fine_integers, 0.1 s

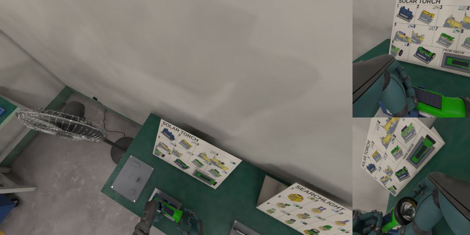R 34 -47 883, 39 92 -2, 86 -37 -35, 46, tips 15 5 124, 15 89 125, 6 43 74, -10 40 66. L 80 55 899, 12 -53 -84, -97 -23 0, 0, tips 19 -39 104, 19 -54 105, 6 -44 65, -10 -42 58. Base. Head 6 69. Camera 216 6 1789, 36 4 -93, 10 -99 0
3383,-4656,88300,-15951,-6842,-12367,4640,1482,472,12420,1522,8877,12529,619,4346,7403,-982,4033,6587,8024,5507,89932,21229,-16884,6322,0,1898,-3904,10391,1940,-5390,10519,629,-4444,6471,-999,-4207,5761,0,0,0,1005,12005

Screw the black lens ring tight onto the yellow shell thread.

3374,-4615,88312,-15930,-6835,-12341,3918,1482,972,12420,1522,8277,12529,620,4359,7364,-983,4045,6566,7956,5638,89535,21247,-16887,6283,0,1789,-3957,10432,1920,-5373,10605,629,-4455,6476,-995,-4170,5781,0,9,0,991,12006
